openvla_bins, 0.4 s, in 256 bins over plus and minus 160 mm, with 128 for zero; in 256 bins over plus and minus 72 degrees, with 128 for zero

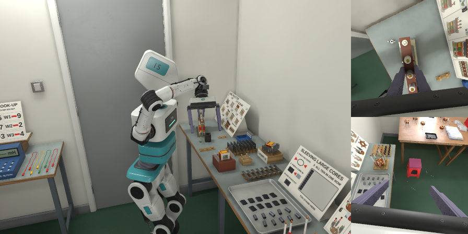R 153 63 1380, 10 95 -30, -99 8 -7, 128. L 219 -15 2372, 5 93 38, 100 -4 -3, 29. Base. Camera 1060, -5 -92 -38

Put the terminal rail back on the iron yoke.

128 128 128 128 128 128 255 128 129 128 128 128 128 86 128 128 128
